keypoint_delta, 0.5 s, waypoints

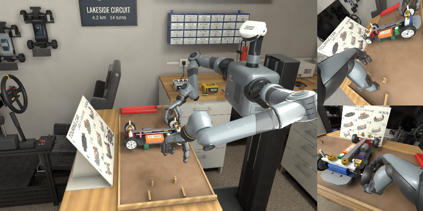R 92 667 1238, 7 87 -49, -99 1 -13, 55, tips 17 12 124, 27 84 125, 6 83 124, -14 43 56. L 75 591 805, 0 100 0, 80 0 -60, 73, tips 17 -2 123, 28 -91 125, 6 -92 124, -13 -40 66. Base. Camera 737, 0 41 91, 100 -1 0

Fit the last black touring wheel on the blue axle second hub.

R499501495486500497515500501t506543487i498477496m500477493r500499500 L500500500503500497496500502t499502500i500499500m500499500r500500500 B500500500
